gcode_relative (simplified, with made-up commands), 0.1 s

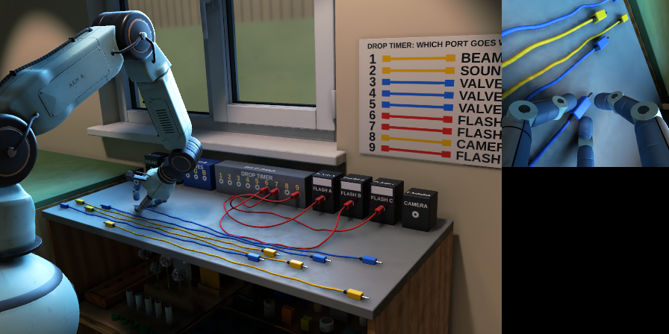R 471 255 20, -2 77 -64, 86 34 38, 25, tips 0 -20 146, 17 10 147, -18 10 146. Base. Camera -403 -844 484, 76 60 -27, 61 -79 -6

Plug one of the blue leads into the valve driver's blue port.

G91 G1 X0.0 Y0.0 Z0.0 A0.0 B0.0 C0.0 S25.5
